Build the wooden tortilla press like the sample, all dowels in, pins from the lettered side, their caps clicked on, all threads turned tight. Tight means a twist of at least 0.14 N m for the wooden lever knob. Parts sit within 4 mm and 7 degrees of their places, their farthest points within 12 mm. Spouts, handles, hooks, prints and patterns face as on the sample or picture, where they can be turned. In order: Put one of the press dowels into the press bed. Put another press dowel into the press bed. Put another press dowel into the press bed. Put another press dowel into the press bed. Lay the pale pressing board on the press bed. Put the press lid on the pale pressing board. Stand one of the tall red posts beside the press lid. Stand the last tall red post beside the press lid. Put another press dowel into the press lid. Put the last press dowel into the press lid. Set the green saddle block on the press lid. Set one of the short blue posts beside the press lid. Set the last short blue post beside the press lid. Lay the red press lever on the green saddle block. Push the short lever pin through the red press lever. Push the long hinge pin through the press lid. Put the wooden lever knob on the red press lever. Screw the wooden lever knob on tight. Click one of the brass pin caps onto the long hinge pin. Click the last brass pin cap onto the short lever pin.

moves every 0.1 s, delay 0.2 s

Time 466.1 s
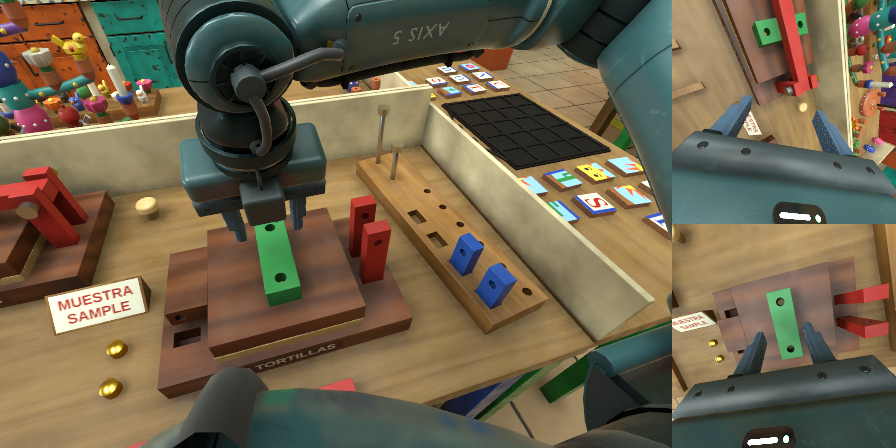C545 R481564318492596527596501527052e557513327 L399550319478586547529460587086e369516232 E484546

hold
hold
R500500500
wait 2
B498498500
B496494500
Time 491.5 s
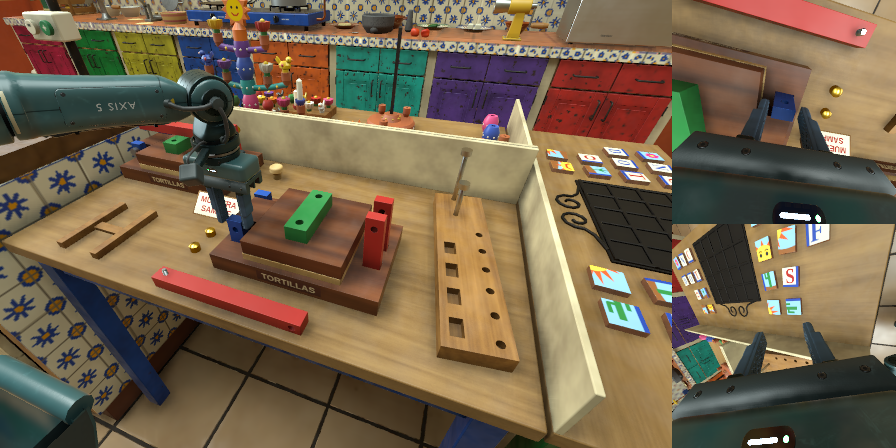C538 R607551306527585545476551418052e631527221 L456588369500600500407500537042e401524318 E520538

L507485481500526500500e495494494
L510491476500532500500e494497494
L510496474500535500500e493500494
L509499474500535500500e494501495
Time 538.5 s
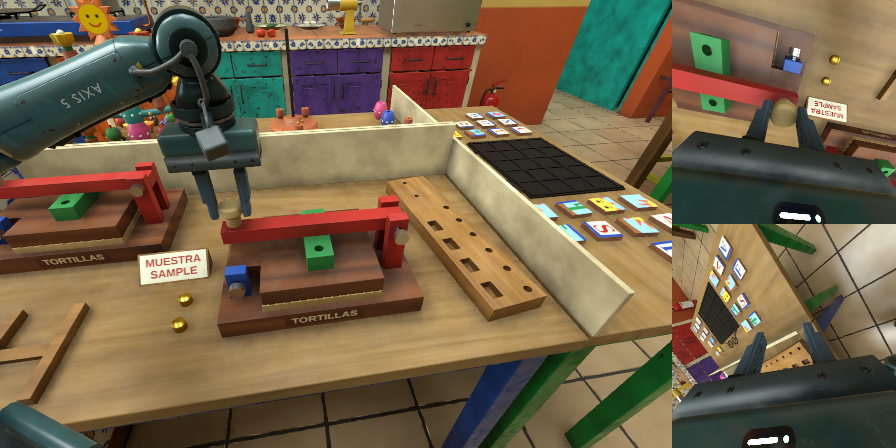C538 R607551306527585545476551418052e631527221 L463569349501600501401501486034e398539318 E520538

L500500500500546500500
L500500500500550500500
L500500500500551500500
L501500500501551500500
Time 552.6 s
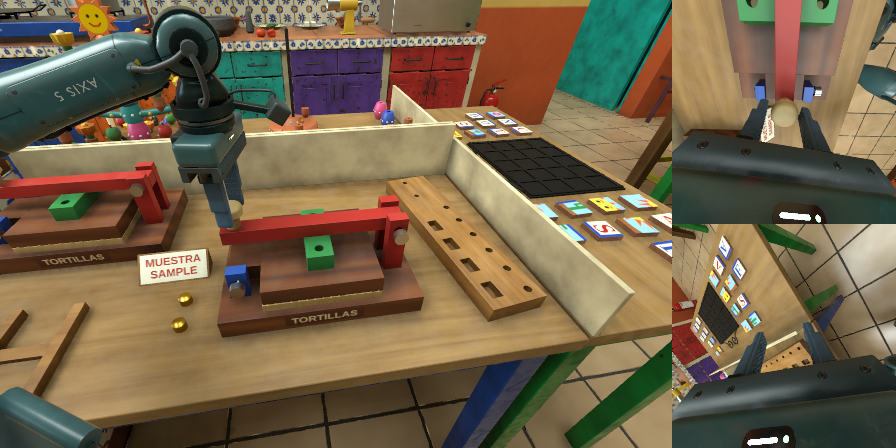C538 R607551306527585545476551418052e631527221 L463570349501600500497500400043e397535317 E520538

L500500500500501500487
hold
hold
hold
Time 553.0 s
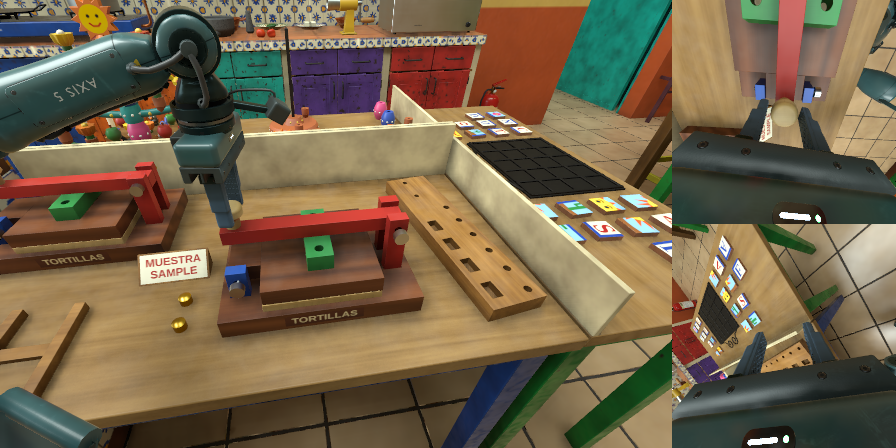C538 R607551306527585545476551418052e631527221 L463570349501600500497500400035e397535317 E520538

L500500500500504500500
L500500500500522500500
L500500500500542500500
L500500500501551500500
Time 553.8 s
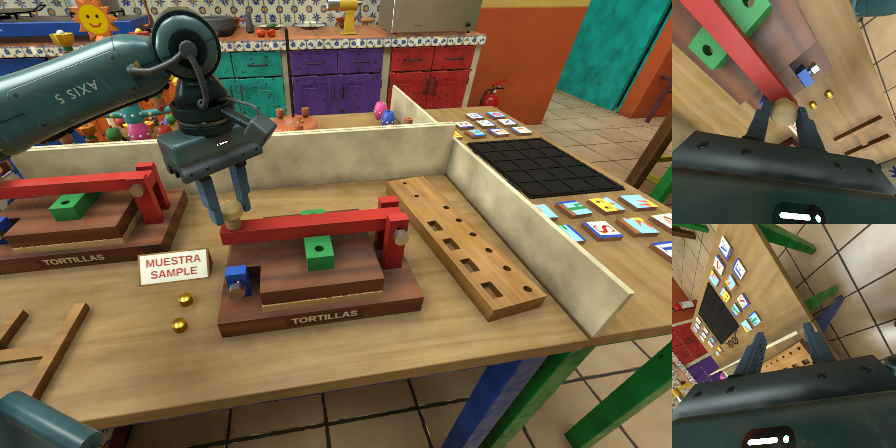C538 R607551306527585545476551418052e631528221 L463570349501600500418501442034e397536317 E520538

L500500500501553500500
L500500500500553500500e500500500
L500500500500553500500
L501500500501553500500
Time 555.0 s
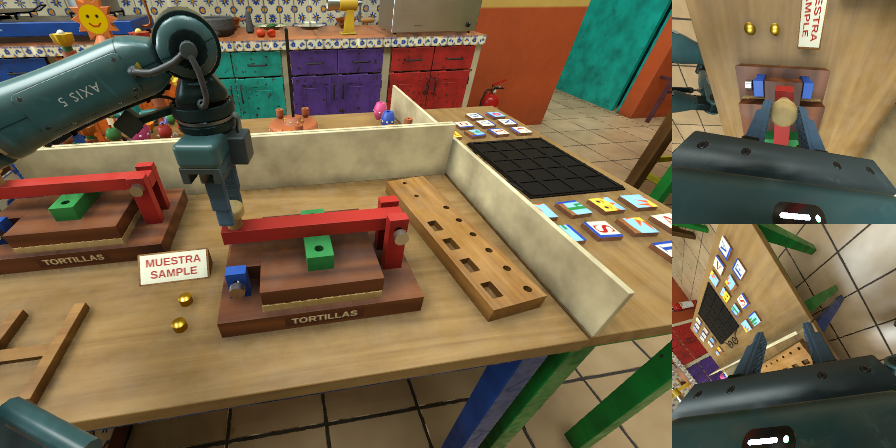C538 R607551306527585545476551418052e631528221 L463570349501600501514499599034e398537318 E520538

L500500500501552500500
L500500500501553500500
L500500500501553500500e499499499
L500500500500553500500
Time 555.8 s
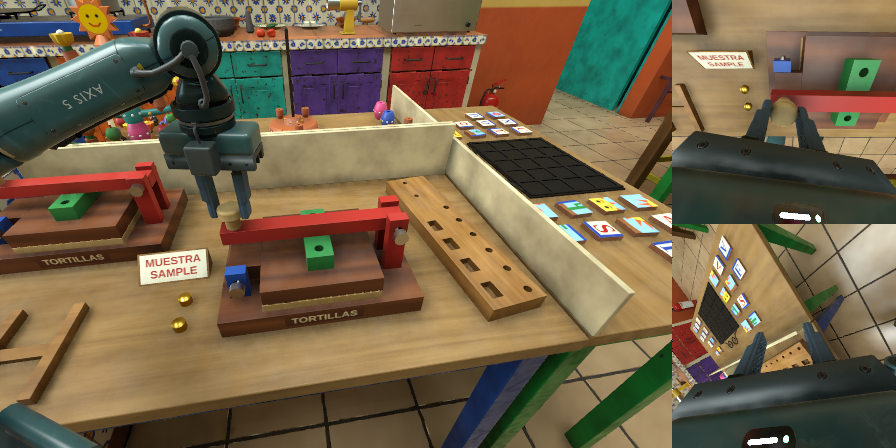C538 R607551306527585545476551418052e631527221 L463570349501600500596500473034e398539319 E520538

L500499500500549500500e500499500
L500499500500531500500
hold
hold
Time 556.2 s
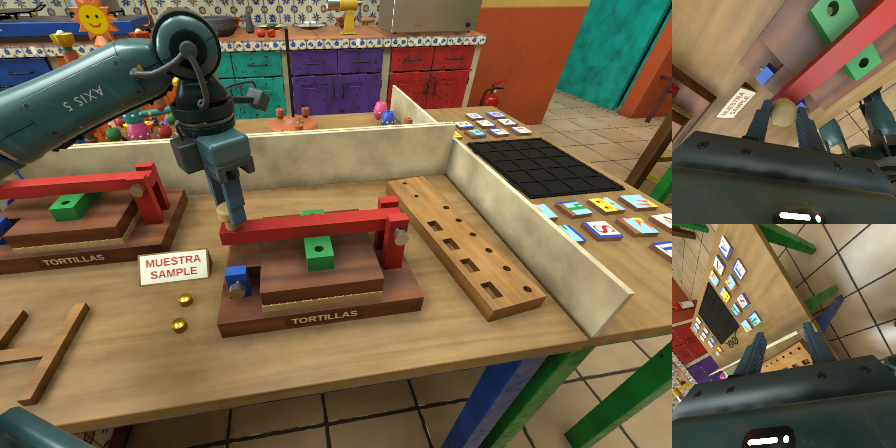C538 R607551306527585545476551418052e631528221 L463570349501600500559499419034e398540319 E520538

hold
L500500500500500500510
L500501500500500500509
hold
hold
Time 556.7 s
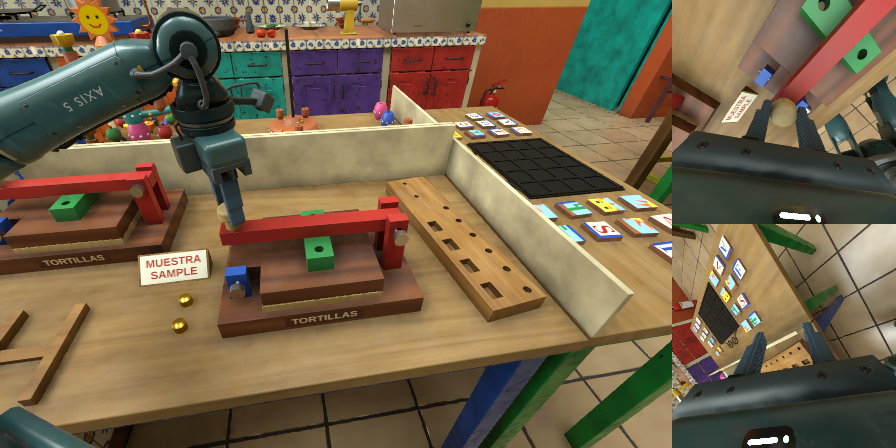C538 R607551306527585545476551418052e631528221 L463570349501600500558499418037e398540319 E520538

L500500499500489500500
L500500499500468500500
L500500500500454500500
L500500500500450500500
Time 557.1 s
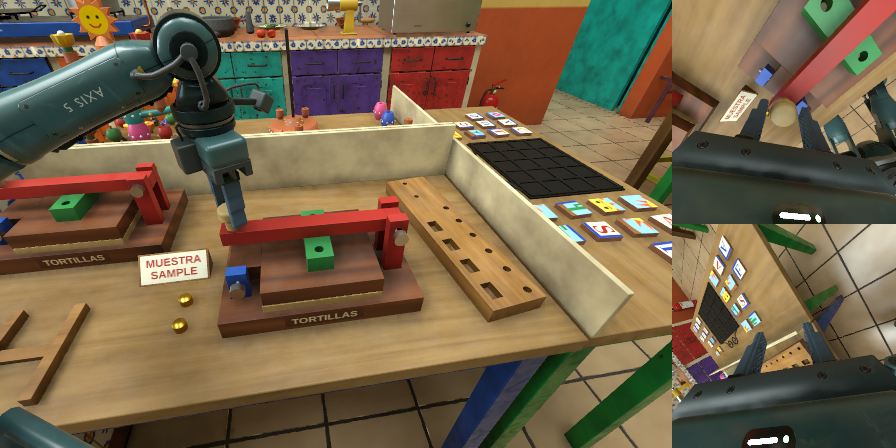C538 R607551306527585545476551418052e631528221 L463570349501600500568499427043e398540318 E520538

L500500500499449500500
L500500500499449500500e499497499
L500500500500450500500
L500500500500449499500
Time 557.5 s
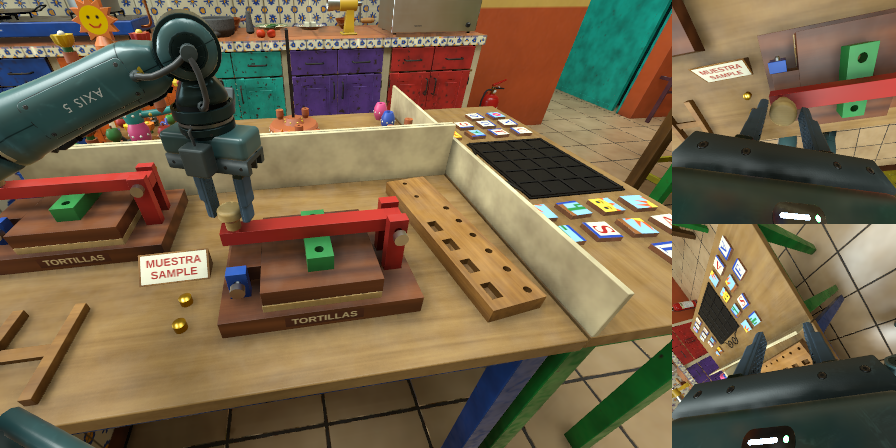C538 R607551306527585545476551418052e631528221 L463570349501600500600499494043e398539318 E520538

L500500500500449499500
L500500500499450500500
L500500500499450500500e499496499
L500500500500449500500
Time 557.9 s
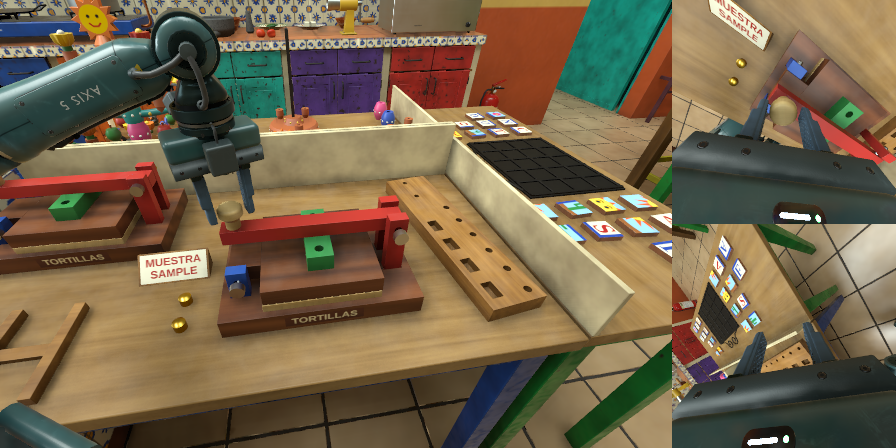C538 R607551306527585545476551418052e631527221 L463570349501600501576499565043e398539318 E520538

L500499500500450500500
L500500500499450500500
L500500500499449499500
L500500500500449499500
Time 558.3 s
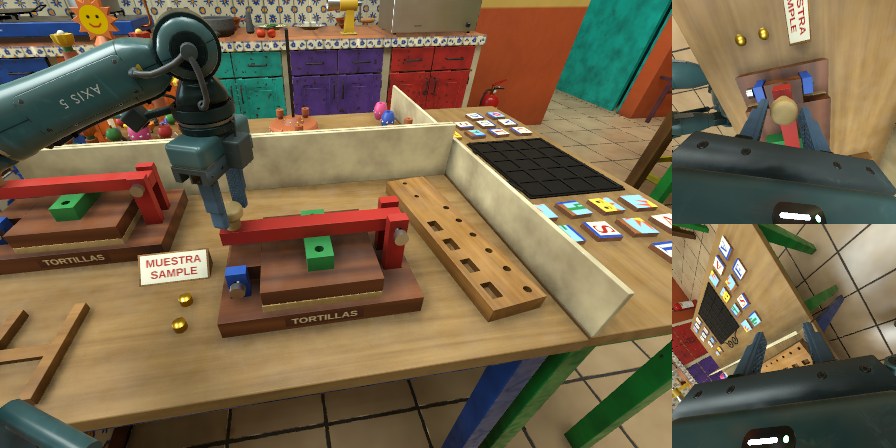C538 R607551306527585545476551418052e631528221 L463570349501600500509500600043e398538318 E520538

L500500500500450500500e499497499
L500500500499450500500
L500500500499449500500
L500501500500449500500
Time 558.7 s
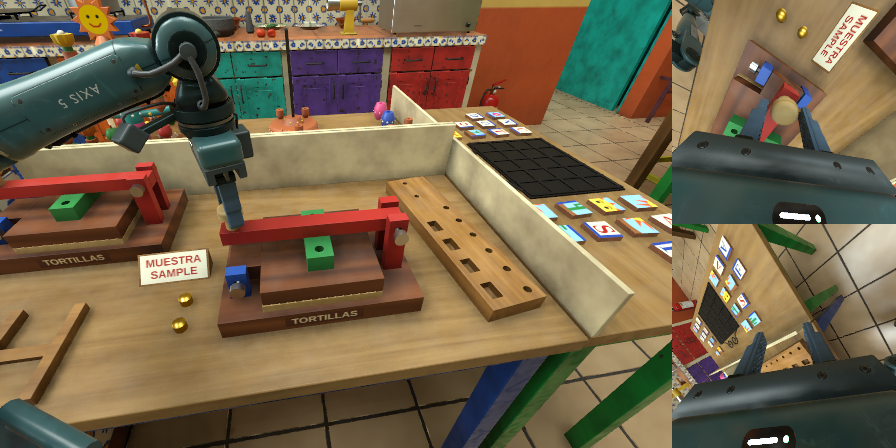C538 R607551306527585545476551418052e631528221 L463570349501600500437500578043e397537318 E520538

L500500500500461500500
L500500500500481500500
L500500500500495500500
L500500500
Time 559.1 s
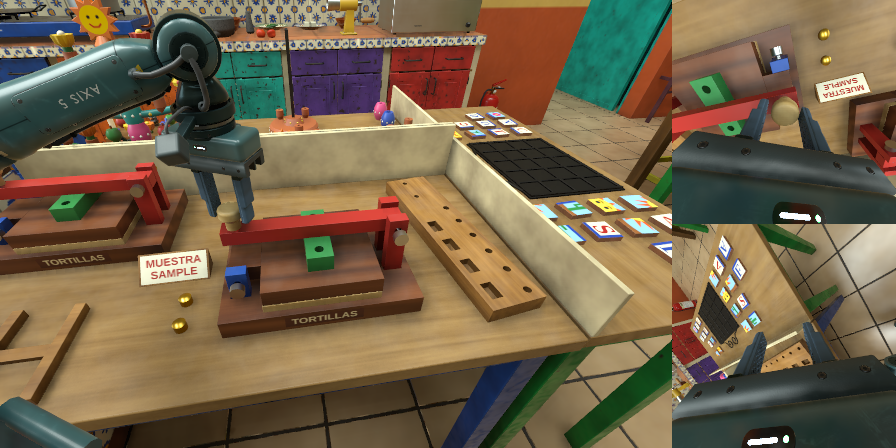C538 R607551306527585545476551418052e631528221 L463570349501600500403501525043e397537318 E520538

hold
L500500500500500500487
hold
hold
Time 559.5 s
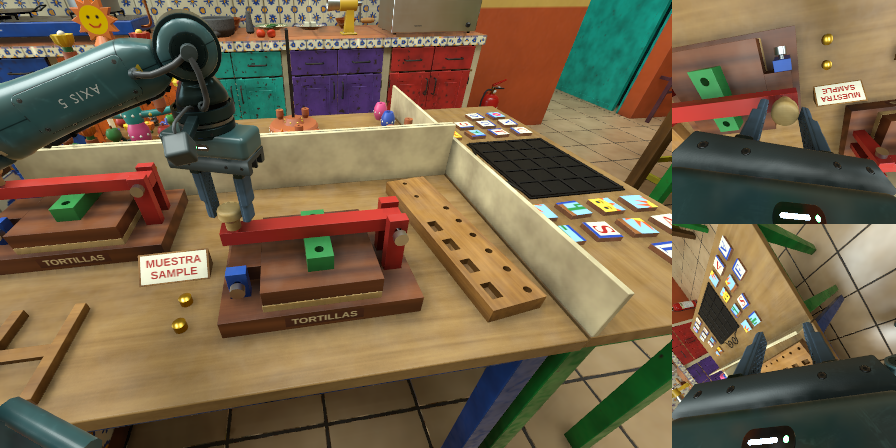C538 R607551306527585545476551418052e631528221 L463570349501600500403501523037e397537318 E520538

hold
L500500500500512500500
L500500500500534500500e499498499
L500500500500549500500
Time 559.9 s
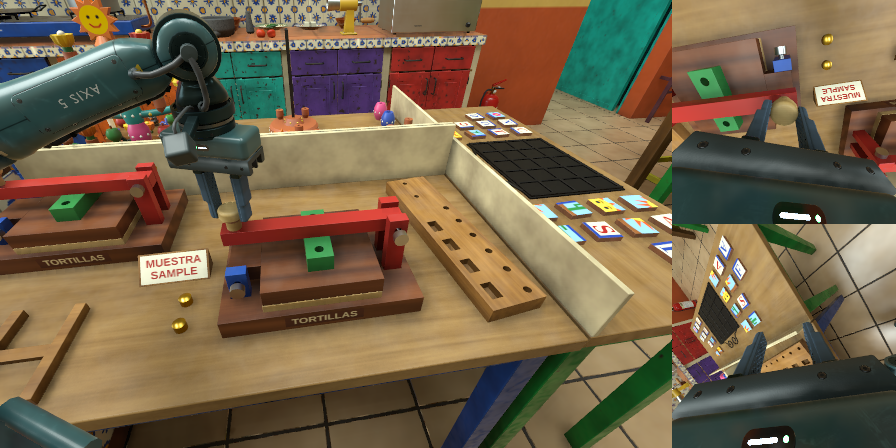C538 R607551306527585545476551418052e631528221 L463570349501600500403501526034e397537318 E520538

L500500500501553500500
L500500500501553500500
L500500500501553501500
L500500500501554501500
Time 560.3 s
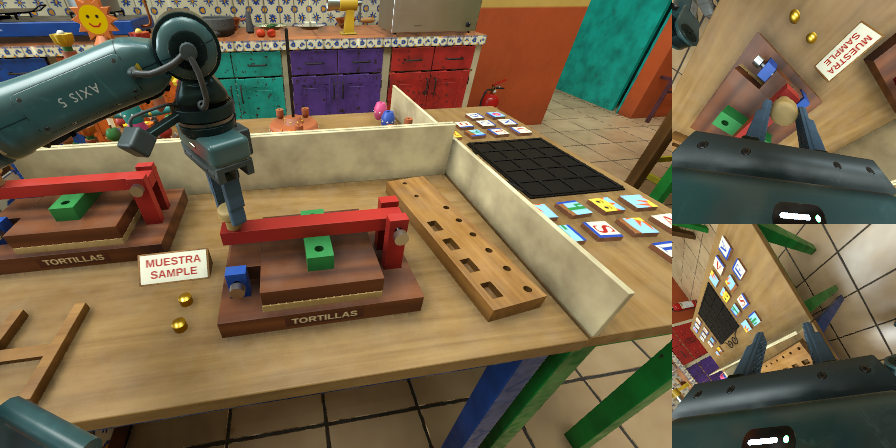C538 R607551306527585545476551418052e631528221 L463570349501600500453500588034e397538318 E520538

L500500500500554500500e500500500
L500500500500553500500
L500500500501553500500
L500500500501553500500
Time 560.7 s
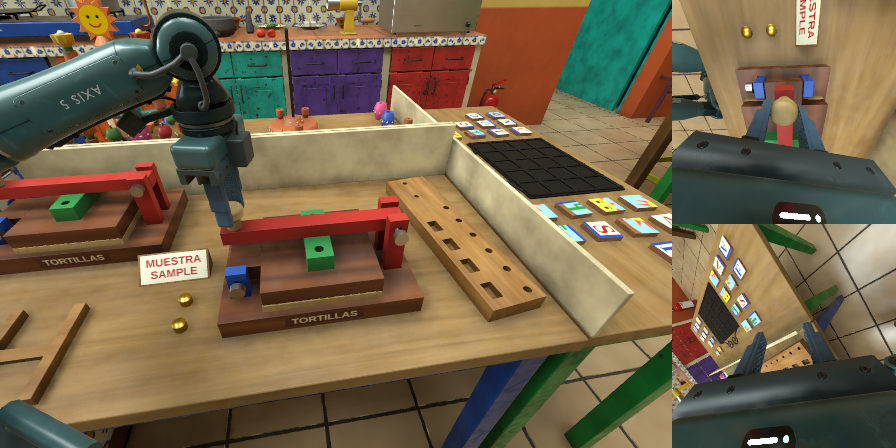C538 R607551306527585545476551418052e631528221 L463570349501600500532499595034e398538318 E520538

L500500500500553500500
L500500500500554500500e500500500
L500500500501554500500
L500499500501554500500
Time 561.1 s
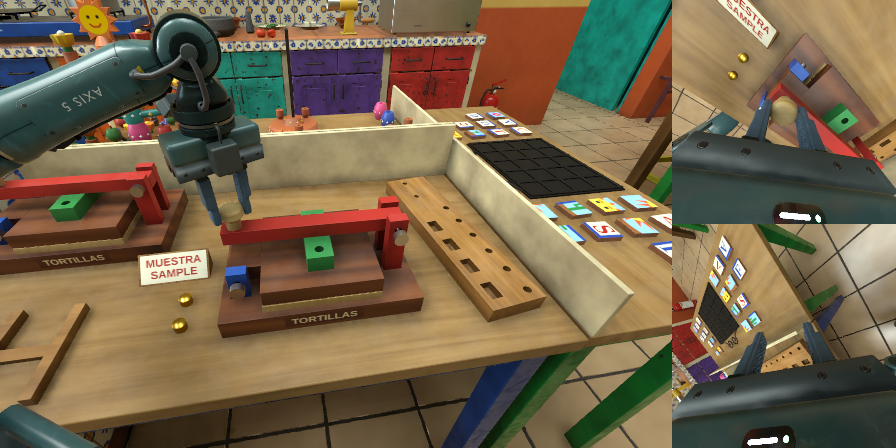C538 R607551306527585545476551418052e631528221 L463570349501600500586499551034e398539318 E520538

L500499500501554500500
L501499500501554500500
L501500500500554500500e499498499
L500500500500542500500
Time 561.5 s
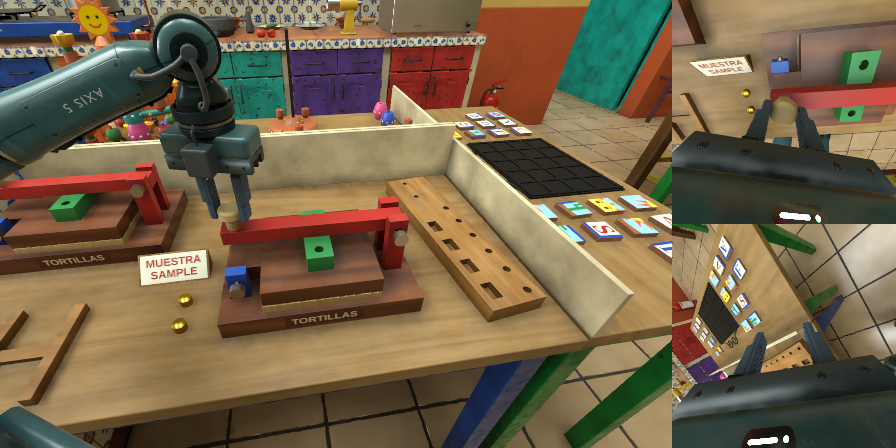C538 R607551306527585545476551418052e631528221 L463570349501600501593500463035e398540319 E520538

L500500500500521500500
hold
hold
hold
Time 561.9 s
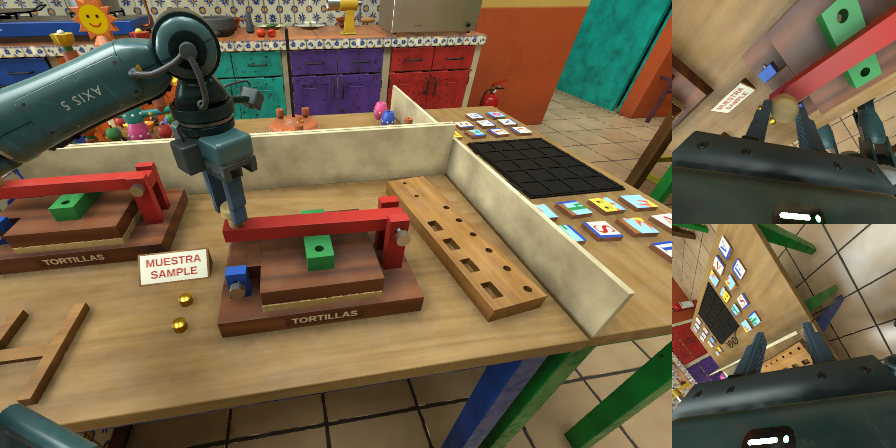C538 R607551306527585545476551418052e631528221 L463570349501600501573500432034e398539318 E520538

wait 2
L500500496500500500500
L499500494500499500500
L499500494500498500500
L499500496
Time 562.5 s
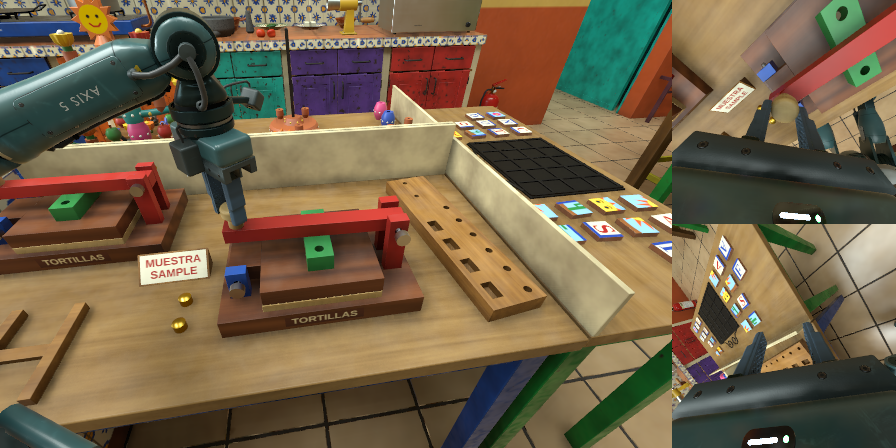C538 R607551306527585545476551418052e631528221 L463570348501600501573500432034e397539318 E520538

L499500498
L499500499500500500514
hold
hold
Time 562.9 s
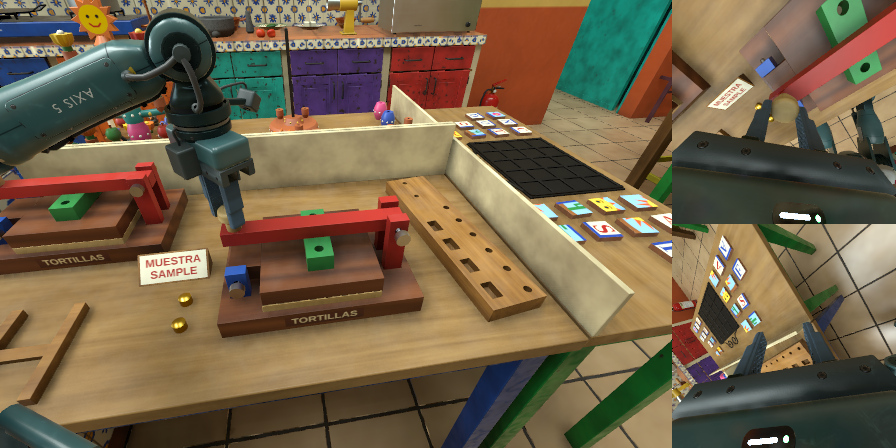C538 R607551306527585545476551418052e631528221 L462570347501600501574500433039e397539317 E520538

hold
L500499500
L500490500
L500480499500499499490
L498476497498493496500
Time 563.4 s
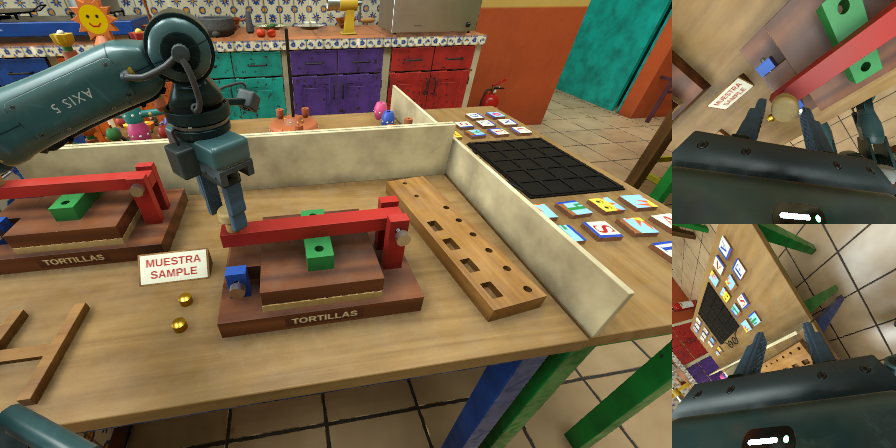C538 R607551306527585545476551418052e631528221 L462569347501600501574500433048e397539317 E520538

L495477495496486493500
L492484492494478490500
L490490489491472487500
L489494488488470486500
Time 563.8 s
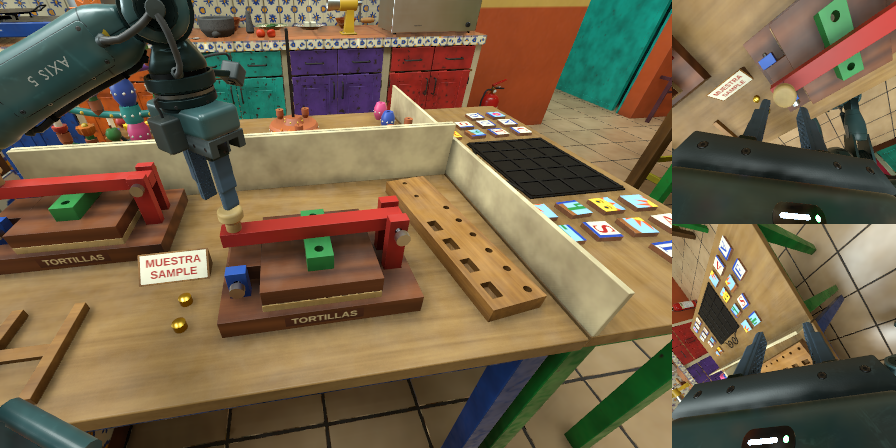C538 R607551306527585545476551418052e631528221 L461560345507600498581494442038e396537317 E520538

L489497488486470487500
L489500488484470488500
L489503488482471488500
L489509489481472489500
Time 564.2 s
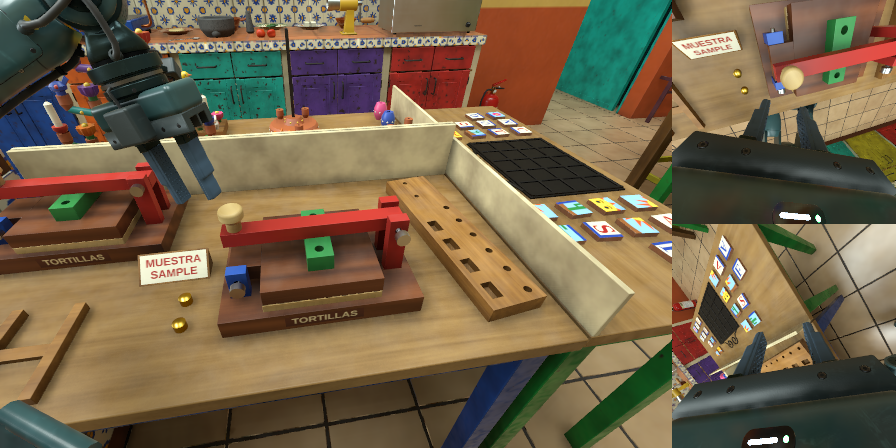C538 R607551306527585545476551418052e631528221 L456557340532594488594467492038e384539304 E520538

L489516489479473490500
L489523488477474490500
L489528489477476491500
L489537489475477492500
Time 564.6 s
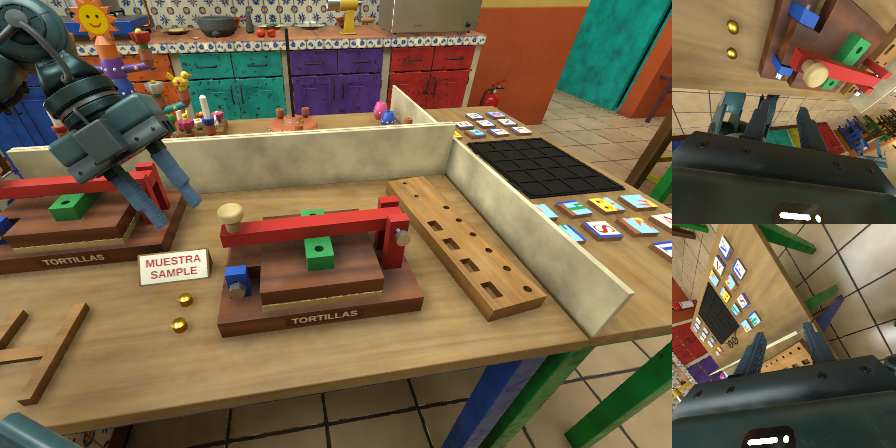C538 R607551306527585545476551418052e631528221 L451562335553582478581459543038e376541289 E520538

L489546489474478492500
L488550490473480493500
L488549490473482494500
L491541492477487495500
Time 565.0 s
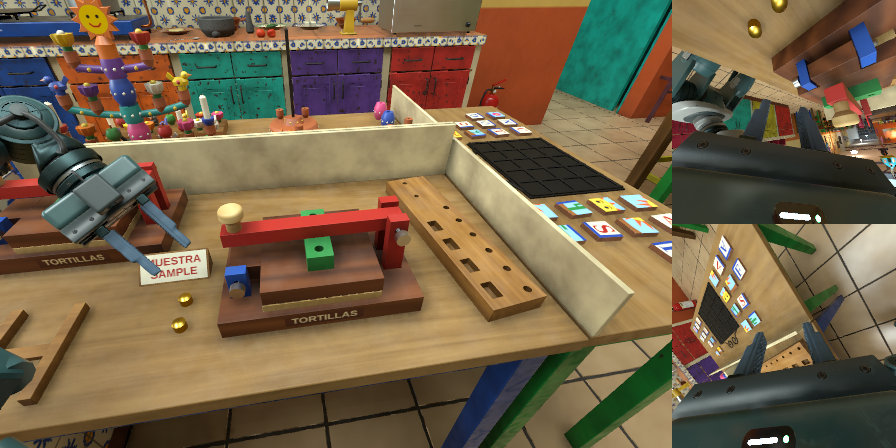C538 R607551306527585545476551418052e631528221 L446580330571564472554475580038e372539278 E520538

L494531495484491497500
L497519498492496499500
L499510499498499500500
L500504500500500500500
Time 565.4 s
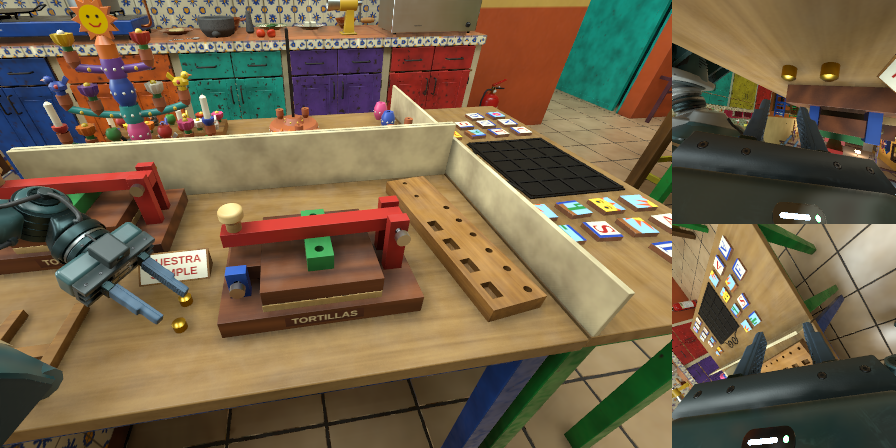C538 R607551306527585545476551418052e631528221 L442597327580550468537500593038e373539280 E520538

L500501500
hold
hold
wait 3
L500509500
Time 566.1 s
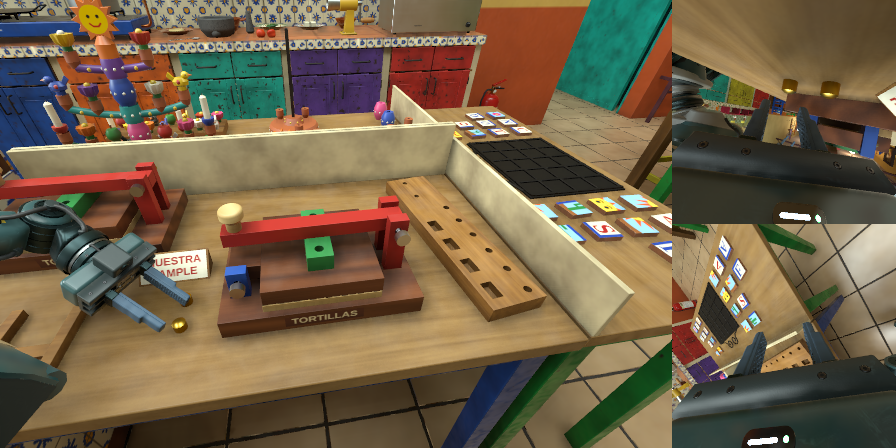C538 R607551306527585545476551418052e631528221 L442598327580550468537500593038e373540281 E520538

L500518501499500499500
L500516501
L500511500500500500462
L500505500
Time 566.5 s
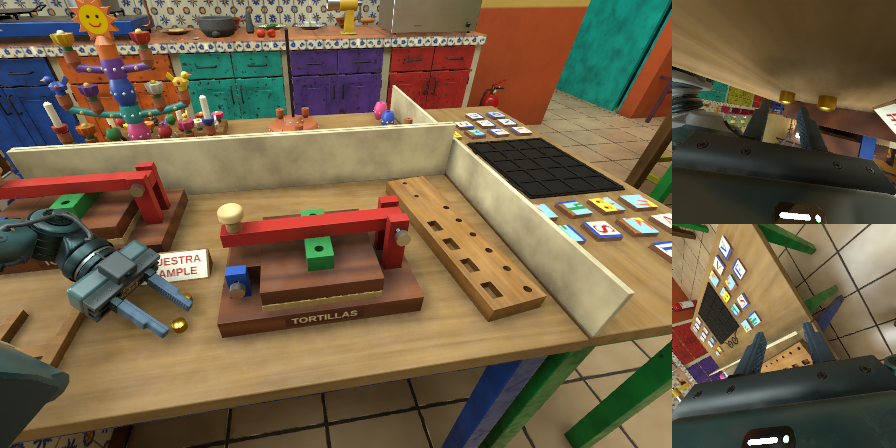C538 R607551306527585545476551418052e631528221 L442604327581549467537501593038e374541283 E520538

hold
hold
hold
hold
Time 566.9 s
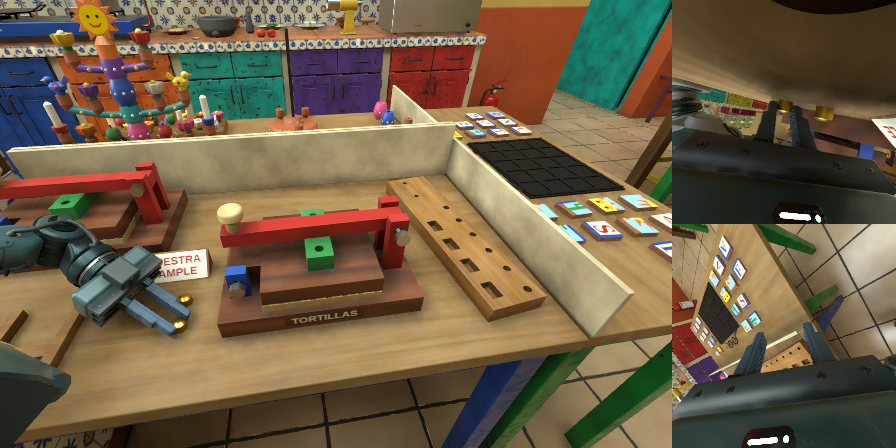C538 R607551306527585545476551418052e631528221 L442605327581549467537501593019e374541284 E520538

R498501501500499500460 L500498500
R487504504499495501460 L500489500
R473508508498490501460 L500478500
R456512513497484502460 L500468501498499501500e495498488
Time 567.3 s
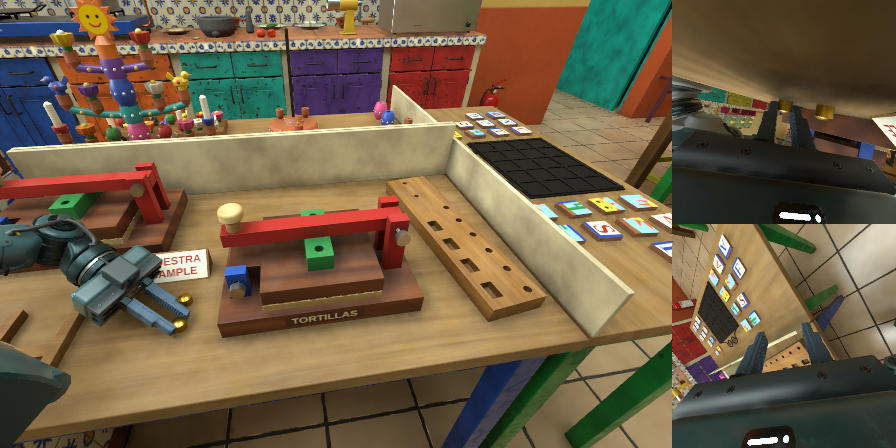C538 R604552307525585546478551417040e630527222 L442603327581549467537501593018e373541283 E520538

R443515517497479503500 L501464504495497502500
R437517518497477502500 L504470514487493506500
R435517517498476502500e490495538 L508479523478488511500
R435517516500475503500e487496537 L511482529472484514500
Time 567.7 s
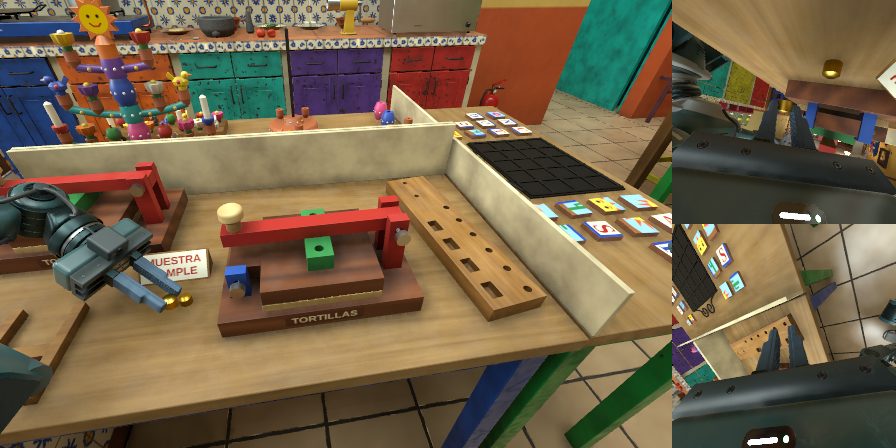C538 R581558314509588547502547412004e628525236 L443589330580550467532511594018e373540281 E520538

R435517514501475503500e485501538 L512482532470482516500
R435517513503475503500e483505538 L512483533470481516500
R434517512504475503500e481508538 L512484533469480517500
R434516509505476503500e478507537 L511488532470480517500
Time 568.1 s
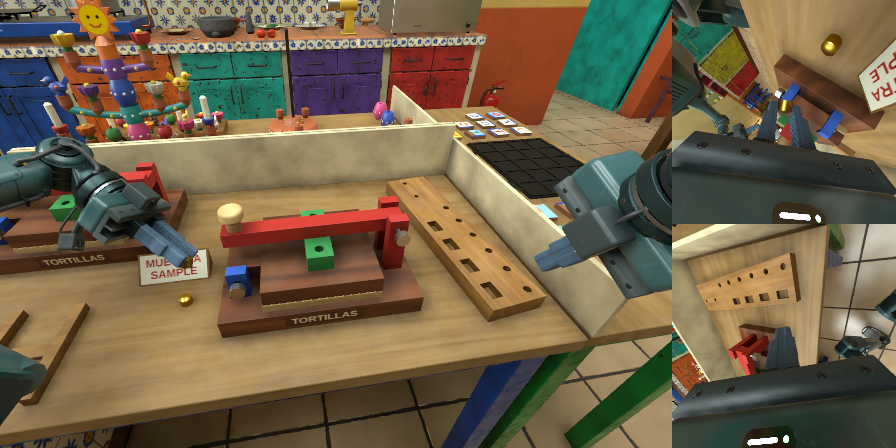C538 R552565321488587547534548419000e621525254 L448581344576554464500555583018e378544294 E520538

R434516507507477503500 L512493533470480517500
R434516505508477503500 L512498533471480517500
R434516504509477503500 L512501533471479518500
R434515502510478503500e468514531 L511505532472479518500e530497531
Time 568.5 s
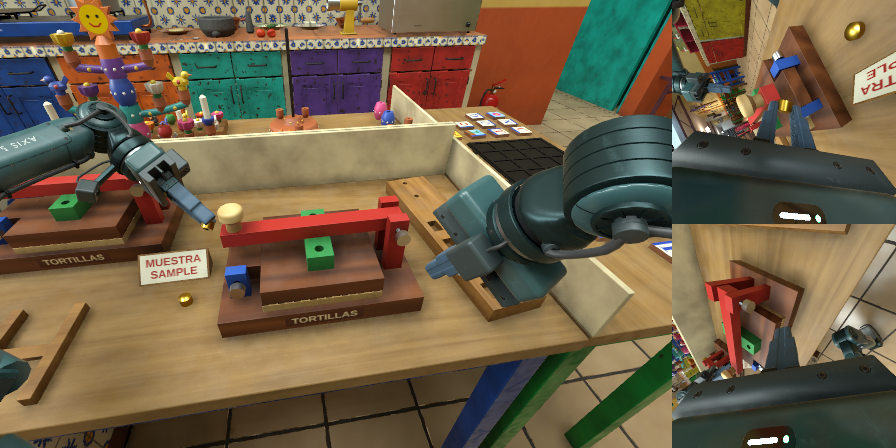C538 R523573324468582547558556441000e610530271 L454578358572557462461580546018e388546308 E520538

R433515500512478503500e466515529 L511508531473480518500e532496529
R435515499513479503500e465516526 L509515525479483515500
R435514498514479503500e461518524 L507523517485488511500
R435514497515480503500e460521522 L504527506492493505500
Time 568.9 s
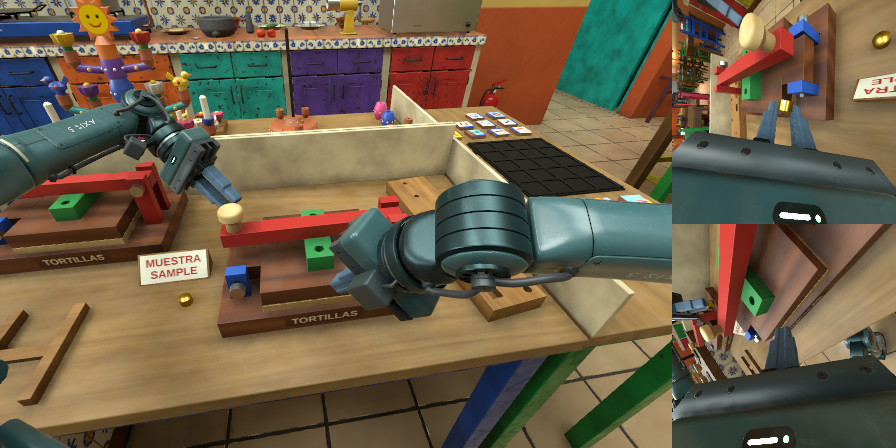C538 R493579325449573546570566472000e595536284 L458581371568561459433574499018e401545321 E520538

R438515496514482503500 L503527496
R453517499512487503500e468522511 L501518492
R470518503508492502500e478518506 L501509493
R486513506504497501500e488510503
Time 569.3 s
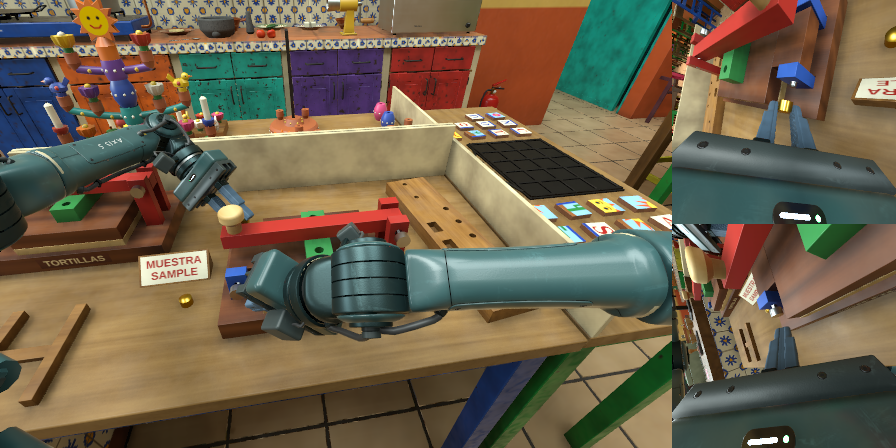C538 R468587324435562544570571504000e578546292 L460593371568561459430571490018e403549321 E520538

R496508506e495505501
R500503505501500500500
R501501502
hold
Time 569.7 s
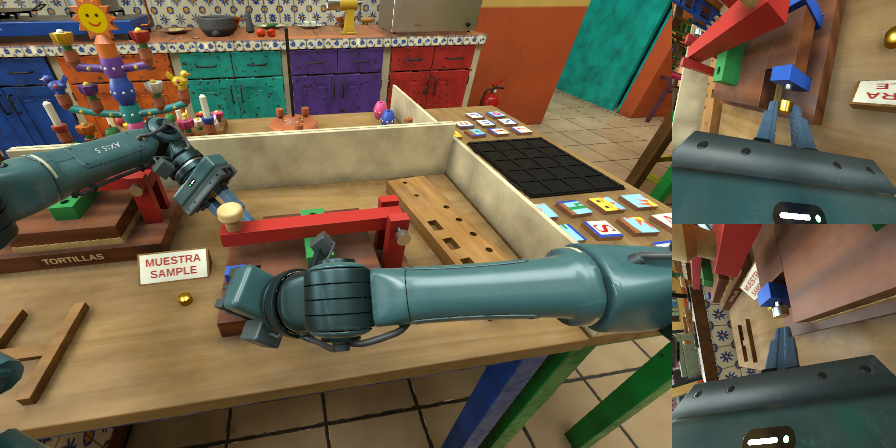C538 R464590326433560544570571509000e574548293 L460592370568561459430571490018e402549321 E520538

hold
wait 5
R500500504499499501500 L500500497
R499500508 L501500495500499500500
R499500508 L501500495
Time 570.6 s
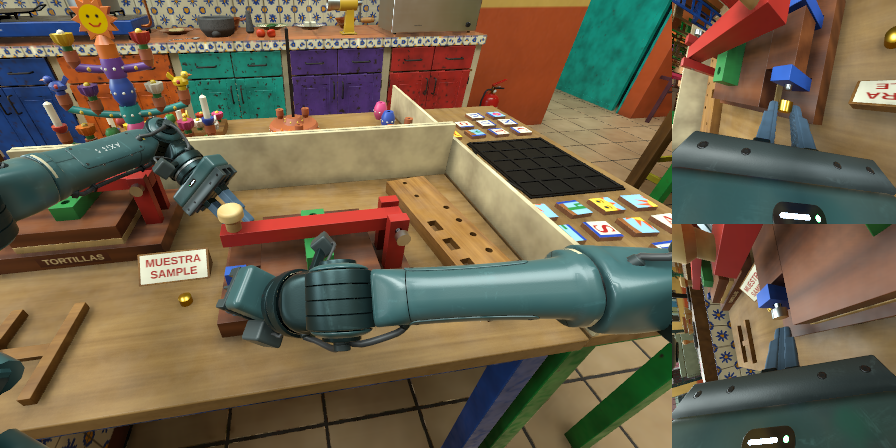C538 R464590326433560544570571509000e575548293 L460593370568561459430571490018e401549321 E520538

R499500506 L500500496
R499500504 L501500494
R499500503 L501500492
L501500492
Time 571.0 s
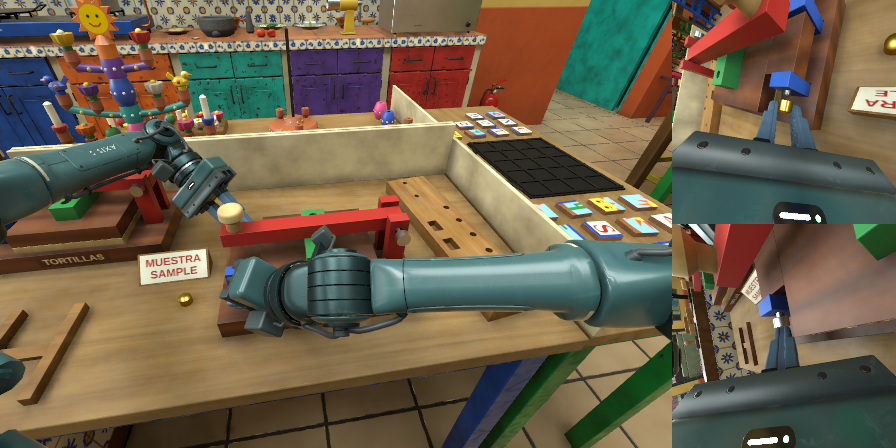C538 R464590329432560543569572509000e574547293 L460593368568561460430571490018e399548319 E520538

L501500494
hold
hold
hold
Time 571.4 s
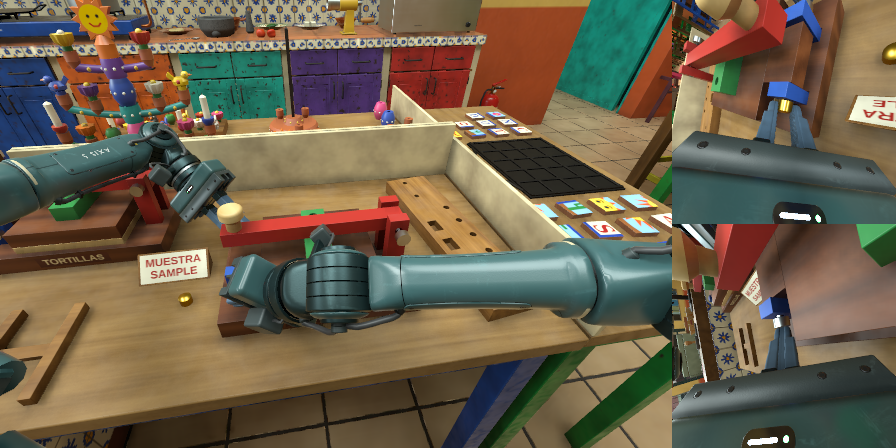C538 R463590329432560543569572509000e574547293 L461593365568561461430571490018e397548317 E520538

L501500499500500500514
hold
L500500499
hold
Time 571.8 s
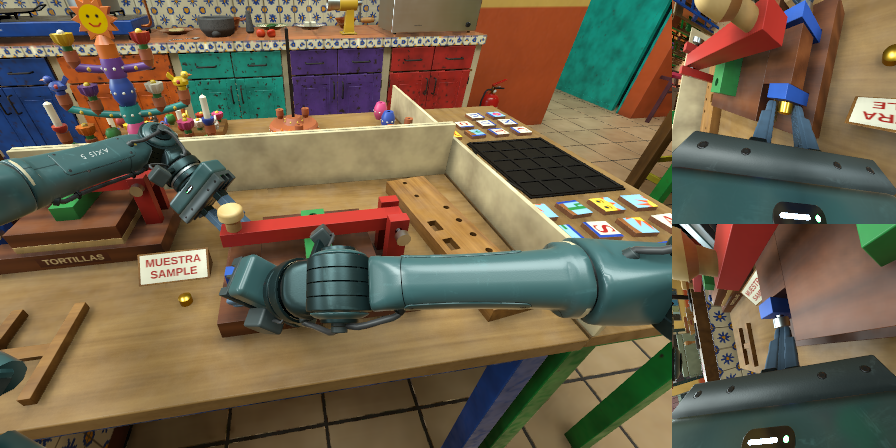C538 R463590330432560543569572509000e574547293 L461593365569561461430571490032e396548317 E520538

L499500503
L499500510
L499500512
L499500509
